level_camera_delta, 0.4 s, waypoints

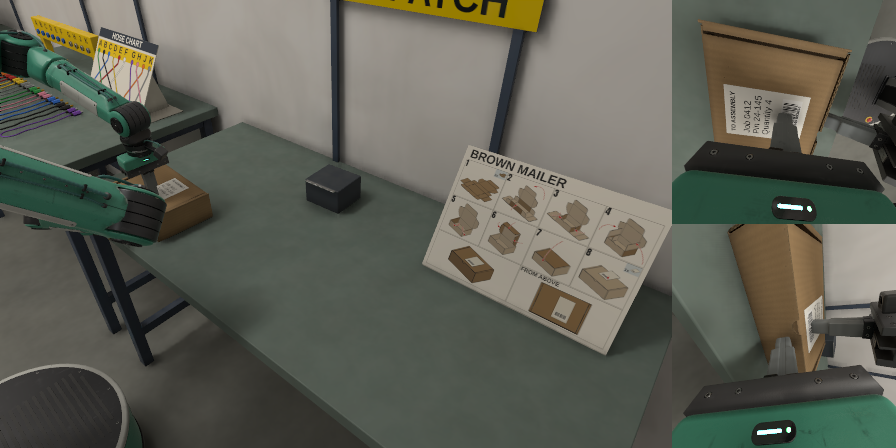R -550 702 1013, 63 46 63, 33 -89 32, 0. L -498 671 1066, 2 100 1, -72 2 -70, 0. Base. Camera 758, -1 59 81, 100 1 0

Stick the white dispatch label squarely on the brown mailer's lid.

R502498499500500500514 L479479485498500502514 B500500500
